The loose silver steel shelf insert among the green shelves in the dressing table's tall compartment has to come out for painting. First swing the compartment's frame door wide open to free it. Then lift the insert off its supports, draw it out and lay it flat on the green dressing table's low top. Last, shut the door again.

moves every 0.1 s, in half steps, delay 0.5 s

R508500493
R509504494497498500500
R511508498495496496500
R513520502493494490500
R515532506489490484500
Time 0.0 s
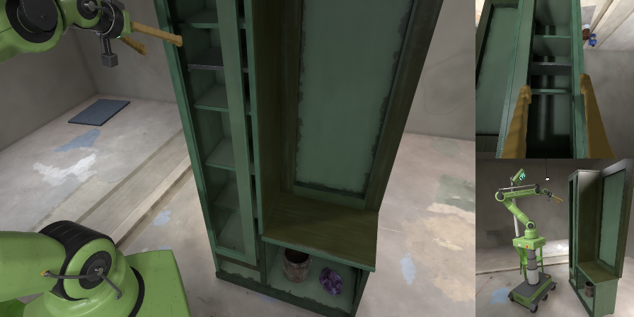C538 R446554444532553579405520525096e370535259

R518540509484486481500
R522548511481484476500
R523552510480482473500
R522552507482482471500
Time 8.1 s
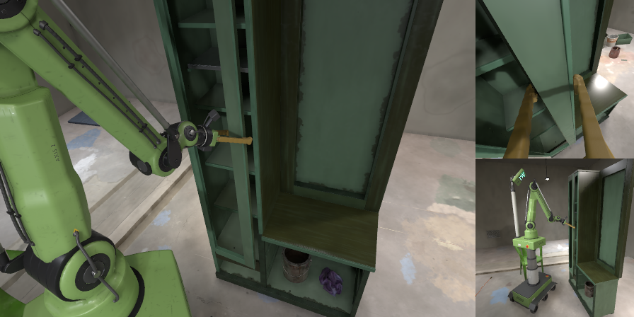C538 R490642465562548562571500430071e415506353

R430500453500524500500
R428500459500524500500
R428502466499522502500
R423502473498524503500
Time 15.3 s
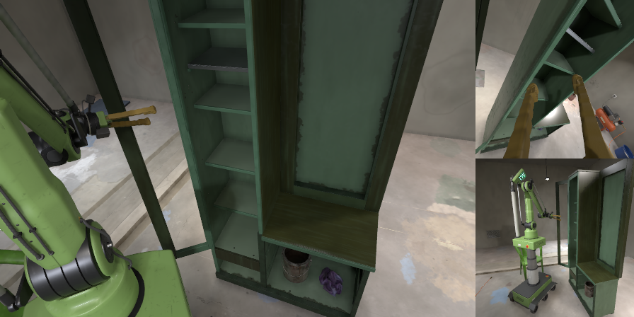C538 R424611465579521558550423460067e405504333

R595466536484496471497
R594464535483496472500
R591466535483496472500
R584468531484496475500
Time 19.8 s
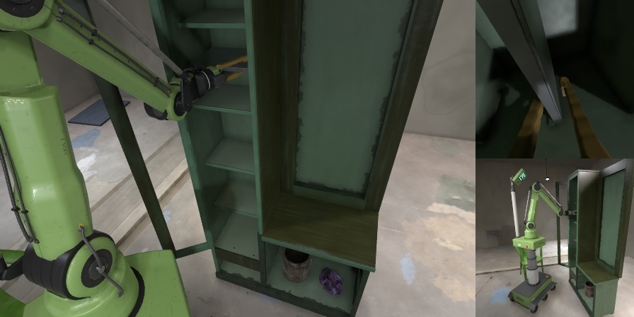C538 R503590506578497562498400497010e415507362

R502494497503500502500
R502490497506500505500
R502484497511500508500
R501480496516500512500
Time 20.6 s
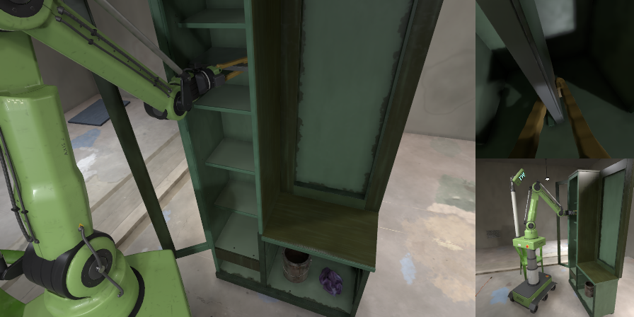C538 R503589506578496562500400494003e415507361

R495484484514500525500
R495488484510500523500
R495492486508500516500
R496494489506500509500
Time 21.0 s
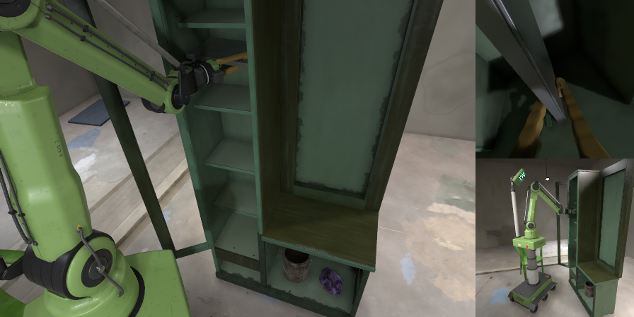C538 R503585505579501562515403482003e413506355

R499496494504500505500
hold
hold
hold
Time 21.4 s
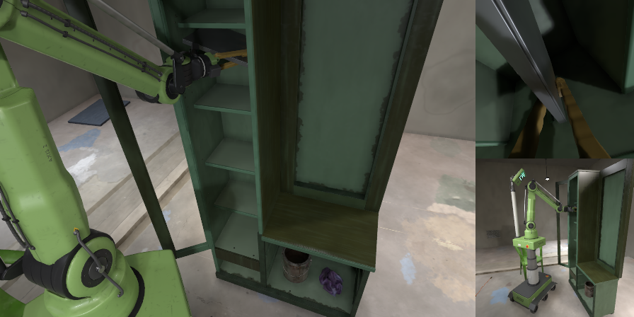C538 R501583502578509562530408476003e409505347

R502496497503500502500
R500496493
R500496487
R494496478504500501500
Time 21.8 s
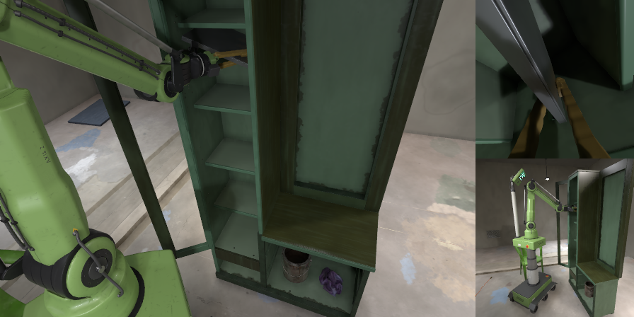C538 R501583502578510562532409475003e409504346

R489496464505500504500
R485496454
R482496447505502504500
R482498444
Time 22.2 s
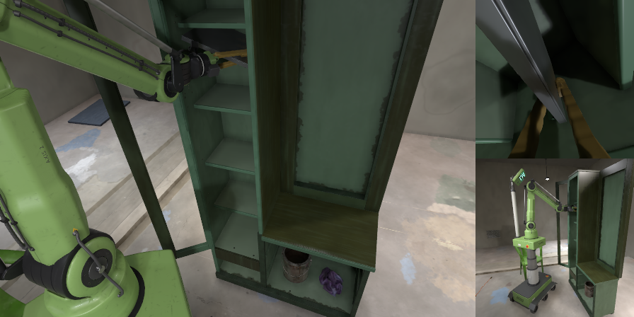C538 R501583501578510562532409475003e409504346

R480498440
R476496435
R476496432
R473496425503500502500
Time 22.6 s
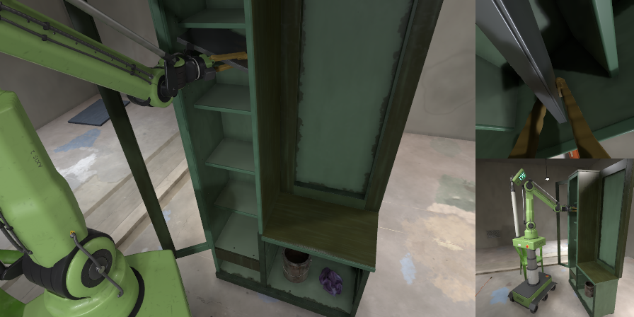C538 R497583492578510562534410473003e406504337

R473496420
R471498421503502502500
R467500423504504505500
R462500424506508509500
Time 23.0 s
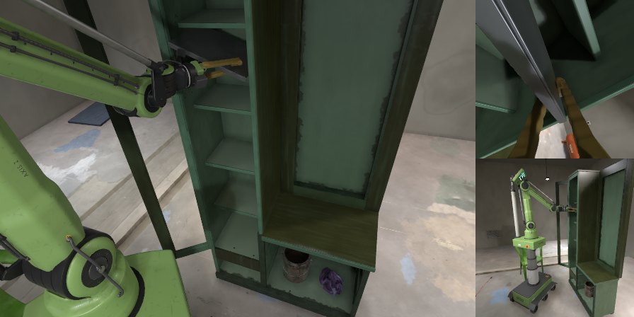C538 R492583478578510562534410473003e400504323

R457500428508512513500
R450502433509516514500
R442500437509520514500
R441498439509522514500
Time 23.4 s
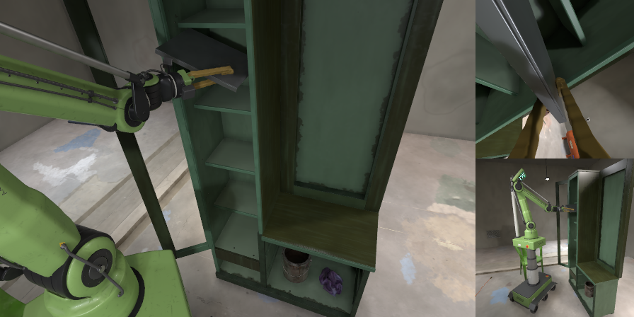C538 R484583462578511561535411472003e393508304

R447496438509522512500
R460500433508522506500
R481508428506518499500
R504518421502516494500
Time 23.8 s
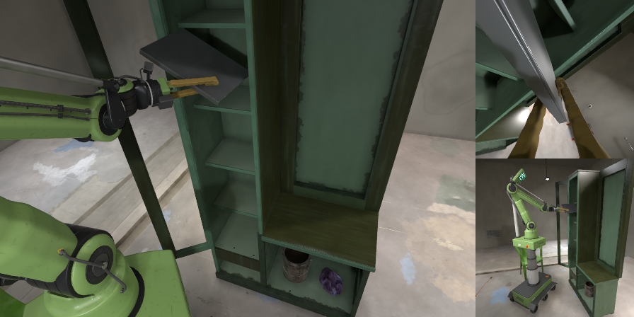C538 R473584447584517552539416463003e394515285

R527528410498516489500
R541532408496516485500
R548534409495518486500
R555532409494522488500
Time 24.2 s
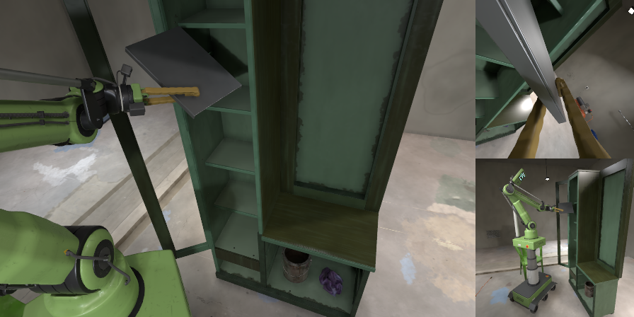C538 R464585433590519539537419454003e403520274

R562532414493526490500
R568532426493528492500
R571530438494526495500
R575528449494524495500
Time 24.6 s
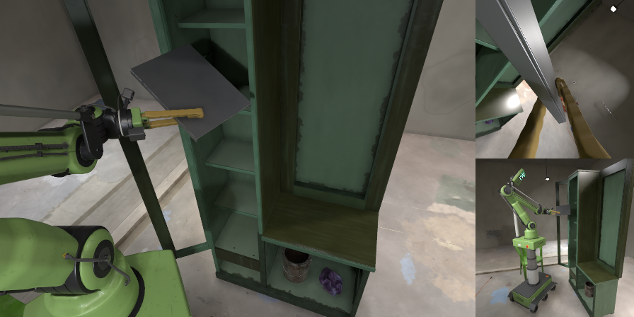C538 R471593413596510527523415453003e398522269

R577526460492518497500
R580526473493514500500
R584524481493510500500
R590524490493506500500
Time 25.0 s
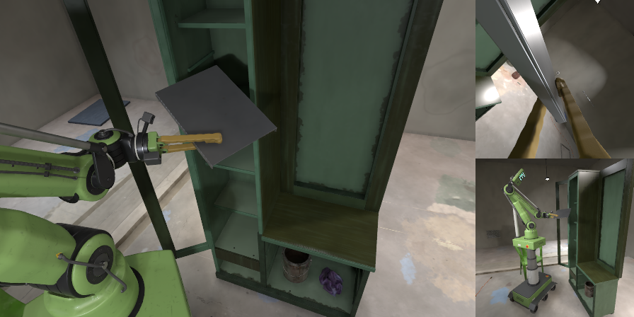C538 R483600399599505511509411456003e391517281

R594524501493502500500
R601524508493496500500
R608526516493492500500
R608526523492490501500
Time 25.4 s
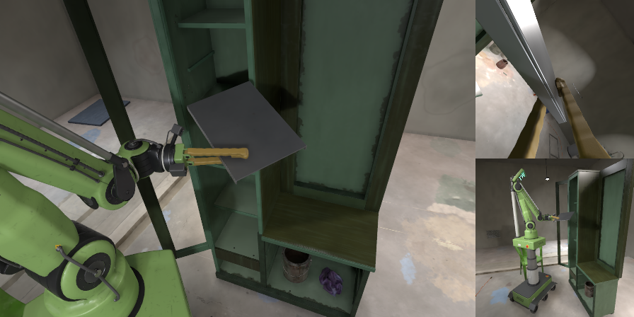C538 R502608391600502499501407463003e394505318

R605526526492488501500
R603526529493486500500
R603528532494486498500
R602530534494486498500
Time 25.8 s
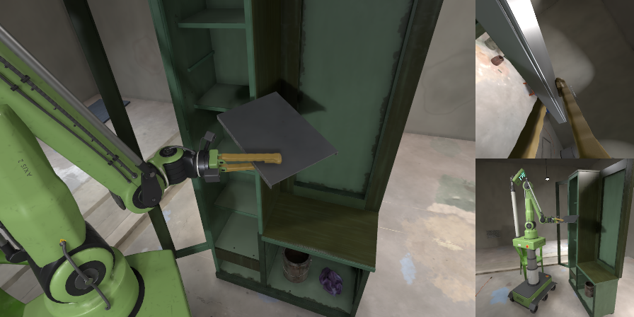C538 R520613392600501500501405469003e407504337

R599532534496486499500
R596534532497486500500
R596538532497486500500
R592542531497486500500
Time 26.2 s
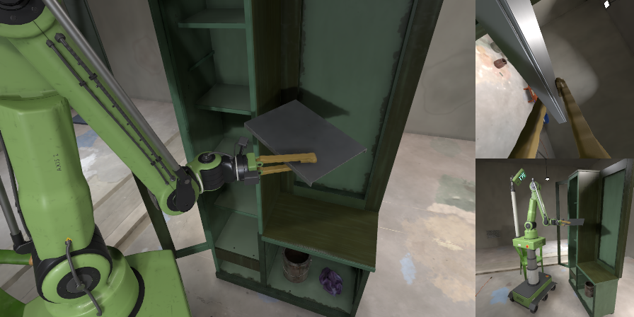C538 R545620399599500512503402478003e433509354

R590546530498486499500
R588550529498484499500
R588554529498484499500
R585554526500482500500
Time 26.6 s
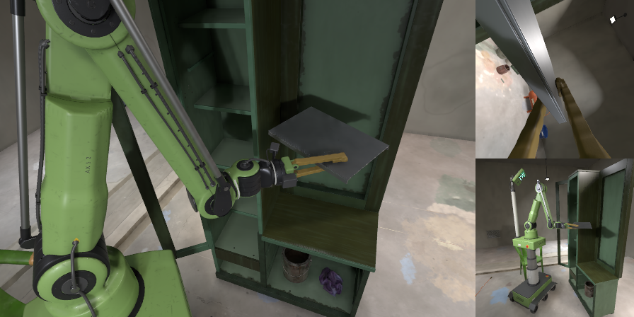C538 R564627406598500521504401483003e448514359

R582556527499482502500
R578556526500482500500
R578558526501482498500
R578562526500482500500
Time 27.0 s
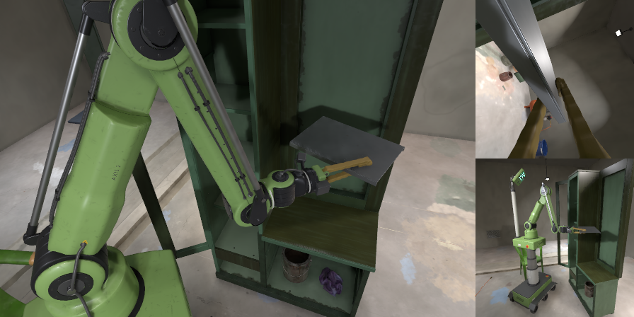C538 R586639414594500534504401488003e473529364

R578564526499482502500
R578564526500482500500
R580564527500482500500
R578566526500482503500
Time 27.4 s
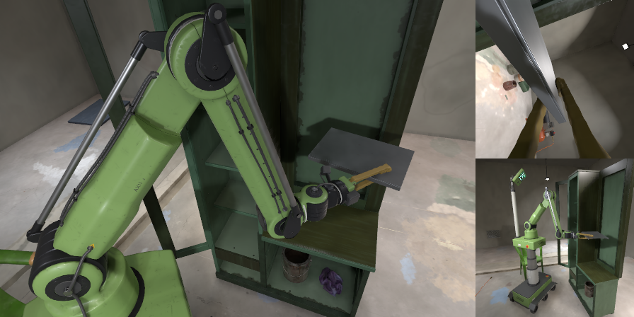C538 R602651420589500546505401490003e486539365

R573564522500484503500
R566558519502486501500
R552546517502488501500
R536530509502492501500
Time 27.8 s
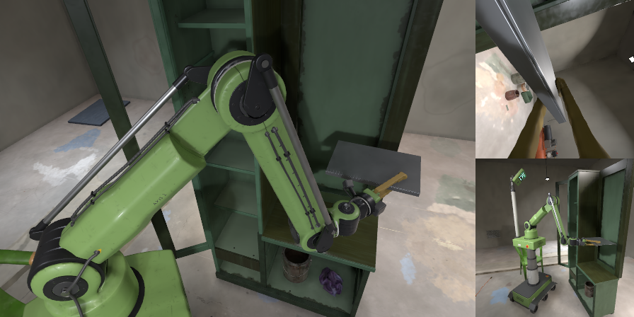C538 R621667428580499560504400493003e505561364

R520516503
hold
hold
hold
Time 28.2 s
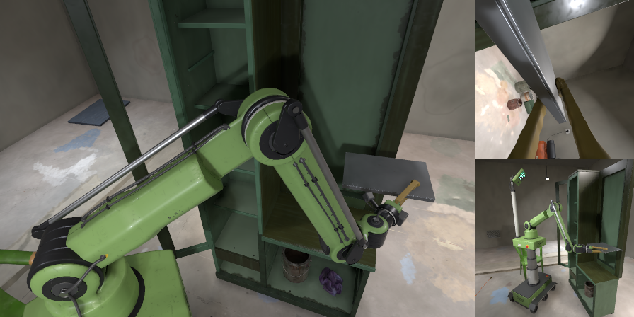C538 R636681433573500569505400494003e515578363

R501498498
hold
hold
R500500497
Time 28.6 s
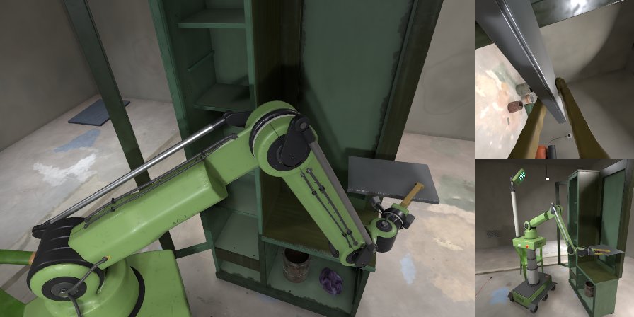C538 R638683433572500570505400495003e516581363

R500508497e493506512
R501518498e493518512
R501528498e494526515
R500536497e496532515
R500534497e496532512
R501538498e494536515
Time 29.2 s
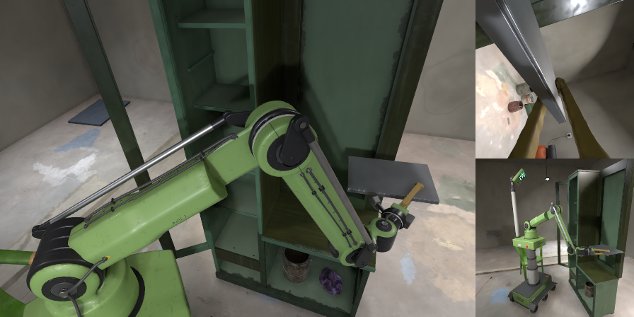C538 R638683433572500570505400495003e516582363

R501536498e494534515
R500528500e493526512
R498522499e492522511
R500528497e492528511
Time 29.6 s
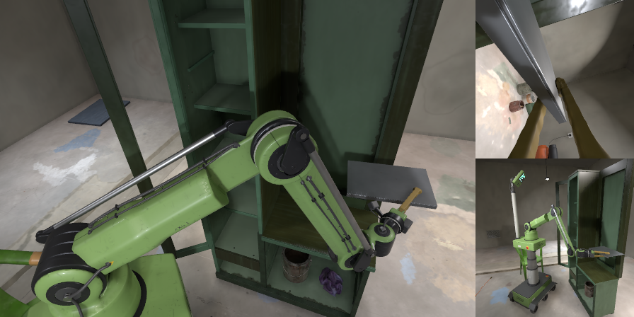C538 R638691433572500570505400495003e517590363

R500540497e494538511
R501538498e494538511
R501538498e494538511
R500540497e494538511
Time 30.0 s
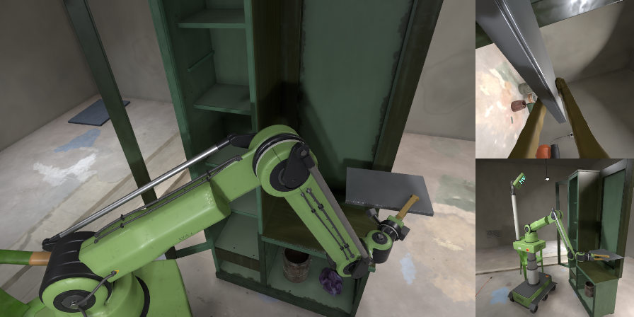C538 R638698433572500570505400495003e517596364

R500538497e496536512
R501534498e494534511
R501538498e495536514
R500534500e495532514
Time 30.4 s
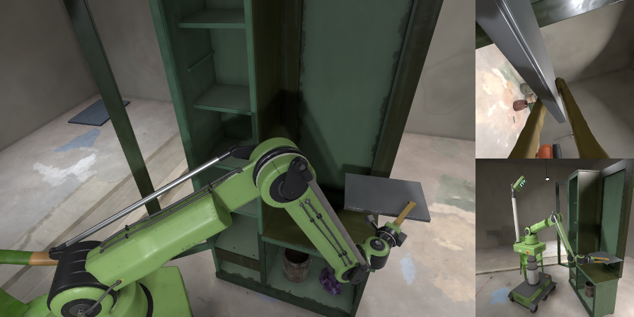C538 R638707433572500570505400495003e517606364

R500528500e493528510
R500532497e493532510
R500538497e494536511
R501536498e496534512
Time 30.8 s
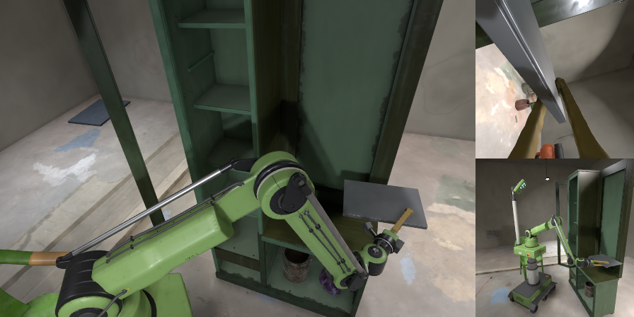C538 R638715433572500570505400495003e517613364

R501528498e496528512
R500530497e493528510
R500532497e494530511
R501528498e496528509
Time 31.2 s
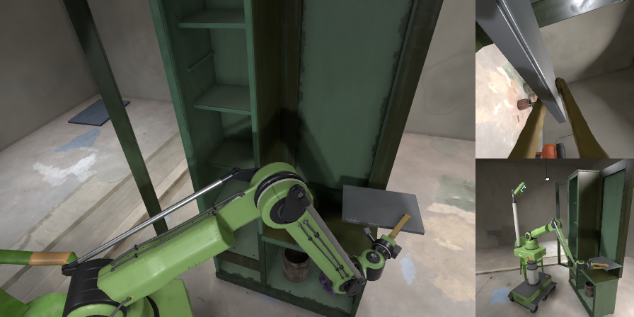C538 R638724433572500570505400495003e517623364

R500530500e493530512
R500532500e493530512
R501526498e494524511
R500518497e494518511
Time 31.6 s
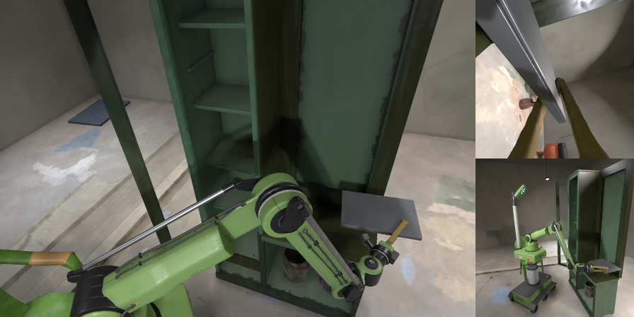C538 R638732433572500570505400495003e517630364

R500524497e493522510
R501526498e494524511
R501516498e493516510
R498510499e490510510
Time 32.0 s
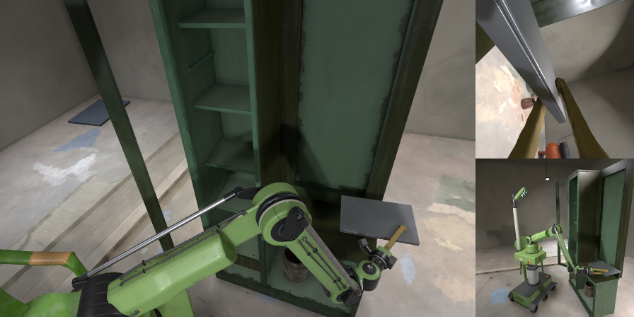C538 R638739433572500570505400495003e517637364

Re488508506
hold
hold
R501498498
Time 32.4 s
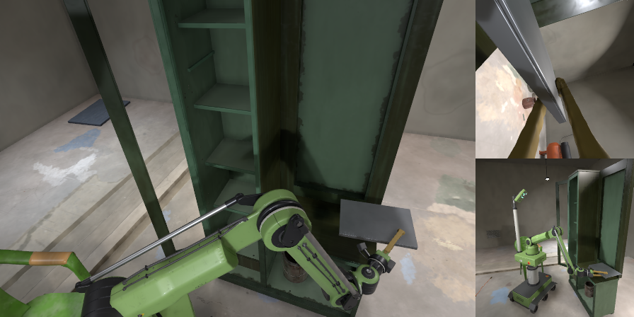C538 R638744433572500570505400495003e517642364

hold
hold
R500506500
R500514500
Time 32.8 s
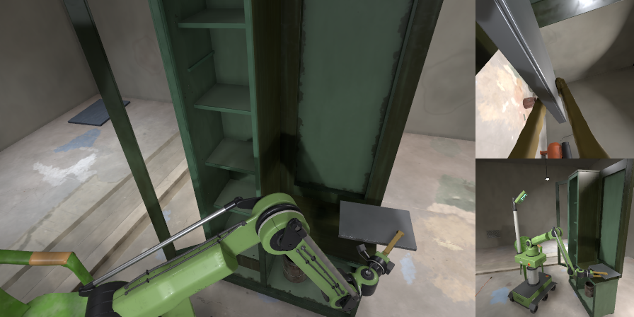C538 R638745433572500570505400495003e516643364

R500532500
R500550500502498504500
R502566501504498505500
R502572501
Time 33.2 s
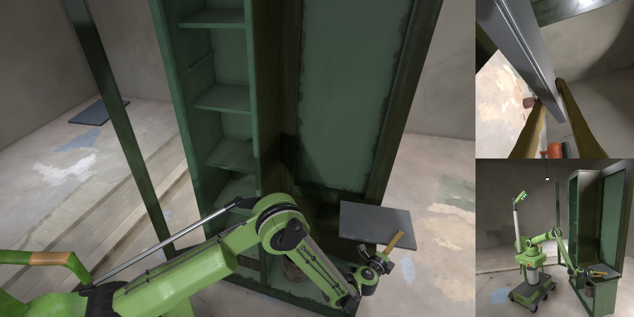C538 R638745433572500570505400495003e516644364

R502570501505500504500
R500560500
R500544500502500504500
R500532500
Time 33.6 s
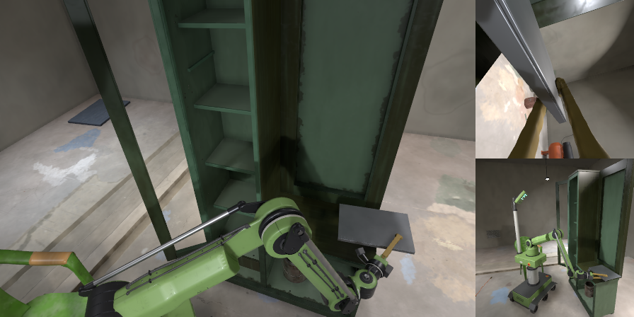C538 R638755434571500570506400494003e520653365

R500524500
R501520498
R501512498
R500508500499500502540
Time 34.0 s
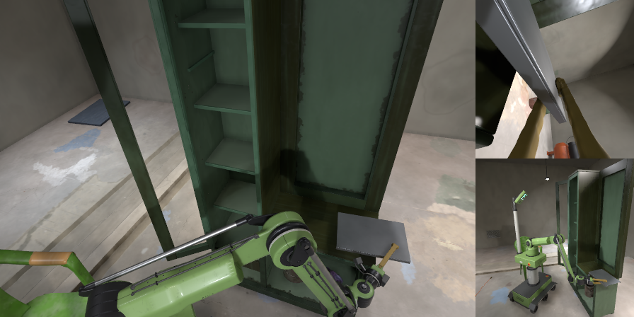C538 R638770434571499570506400493003e523666366

R498504499499500502540
R498502499500500500540
R501500498500500500540
R500500500499500502540
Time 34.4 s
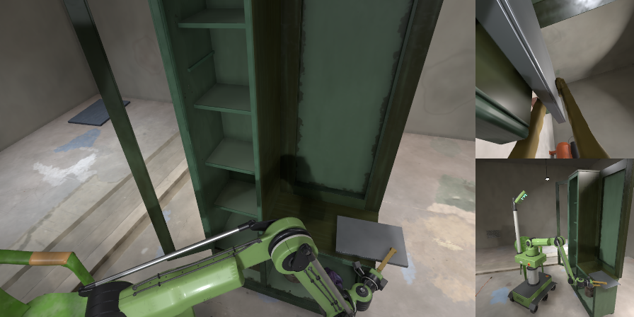C538 R639775434571500570507401492002e523670366

R500500500499500502540
R501500498500500500540
R501500498500500500540
R501500498500500500536
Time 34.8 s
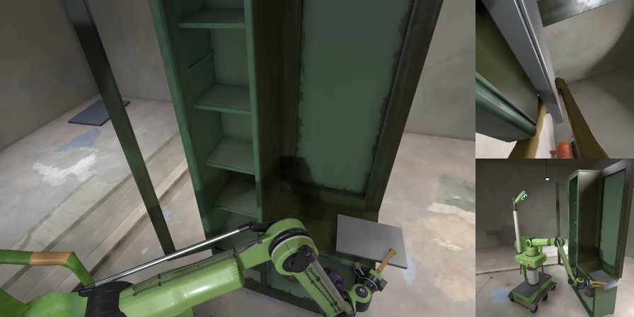C538 R638776434571500570507401493002e523670366

hold
hold
hold
hold
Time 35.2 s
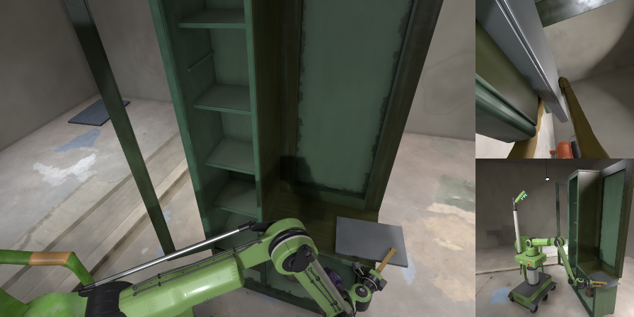C538 R639776434571500570507400493024e523670366

R504498495500502500500
R512498491500504500500
R524500481498510499500
R537500470497518498500
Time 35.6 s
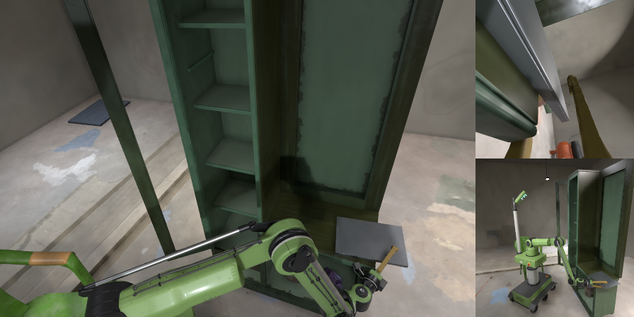C538 R639776434571500570507400493056e523670366

R550500463495524496500
R558500456494526495500
R558500456492526497500
R554498458494524498500
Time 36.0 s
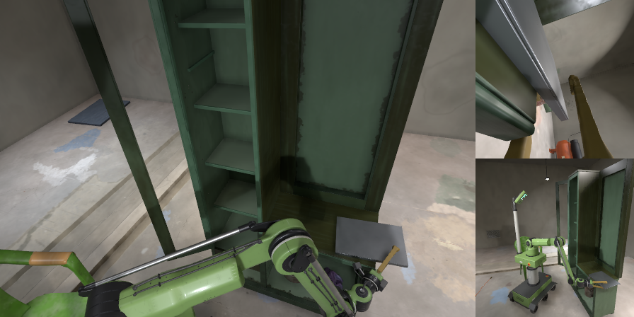C538 R640776433573500568507400493056e524671366

R543494469494512498500
R529492482496498499500
R515488494496484502500
R504486505495472504500
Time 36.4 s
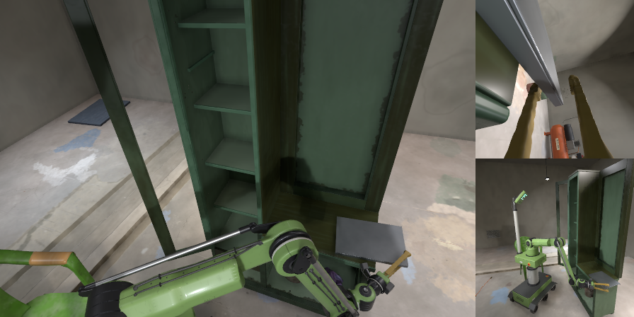C538 R652776424584501555503400497056e524672366

R497484508495468504500
R497484508495466504500
R494484508496464505500
R494486508496464505500
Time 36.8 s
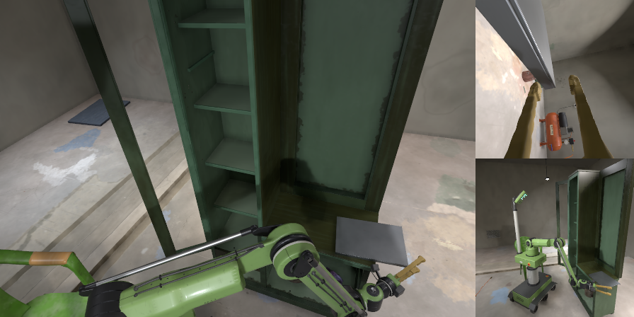C538 R660775419586502551502400501056e525673362

R496484509496466505500
R494484511495466504500
R490486520496470502500
R486488529499478502500
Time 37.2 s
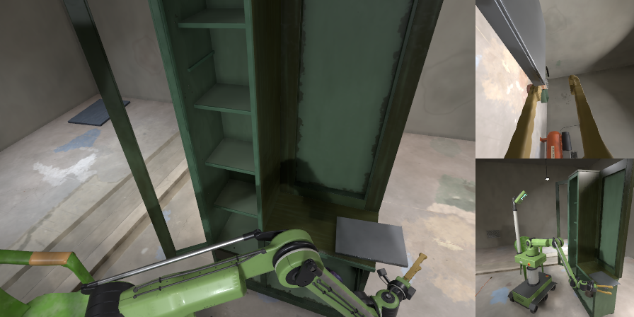C538 R659771421571507570504400506056e526671355

R481490543500486500500
R475494556502492497500
R480498547505498496500
R481498548505500496500
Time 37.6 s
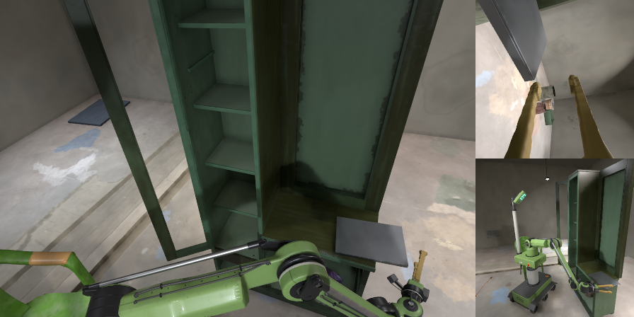C538 R659768422551512585506401510056e527672351

R479498552505500496500
R480500550507500498500
R475498546507500498500
R471498543505500496500
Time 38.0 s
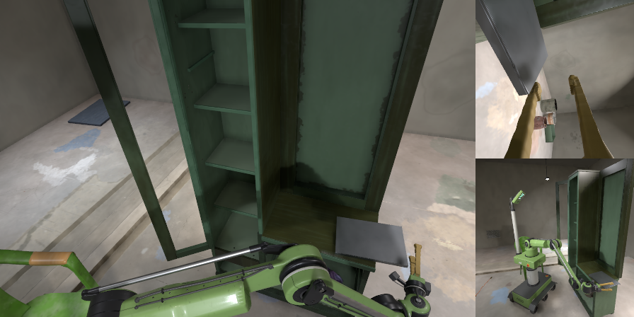C538 R655767430543510590505400509056e526673355

R461498539
R453500533503502500500
R443498530
R441498526
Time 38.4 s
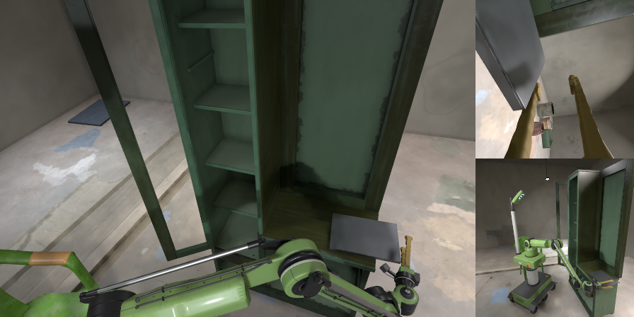C538 R651767439542506590503400505056e526674360

R440498523
R438498526
R444498525
R453500520
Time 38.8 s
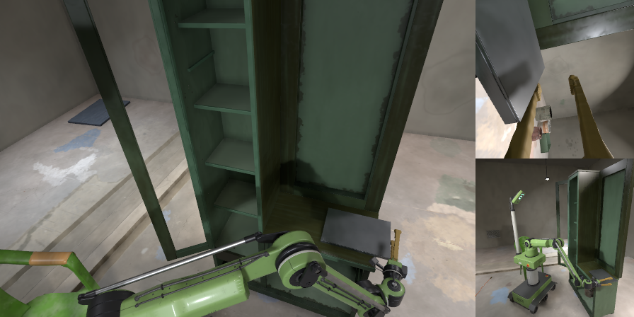C538 R641767448543502590501400502056e523670366

R461500516
R474498511
R490492503
R501484496
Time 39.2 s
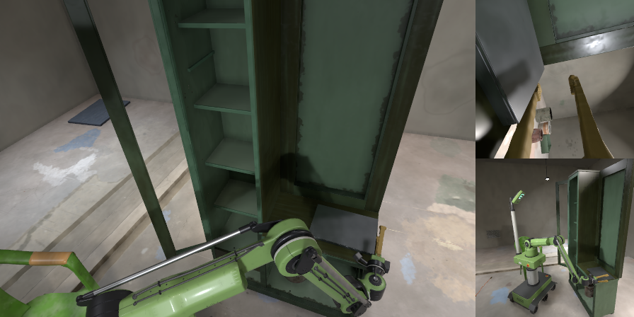C538 R628766453543502590501400502056e521664371

R508474489
R511464486
R510466487
R507474490
